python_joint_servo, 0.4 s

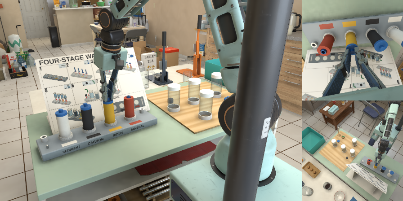R joints -22 15 -2 108 -1 42 6, 513 168 153, 27 7 -96, -25 97 0, 13. Torso joints 347. Base. Camera -299 415 483, 81 -43 -39, -47 -88 -2
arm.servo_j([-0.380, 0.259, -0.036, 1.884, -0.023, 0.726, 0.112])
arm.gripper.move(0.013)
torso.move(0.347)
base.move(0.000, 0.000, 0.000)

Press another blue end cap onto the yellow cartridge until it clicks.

arm.servo_j([-0.380, 0.266, -0.036, 1.883, -0.024, 0.734, 0.112])
arm.gripper.move(0.000)
torso.move(0.346)
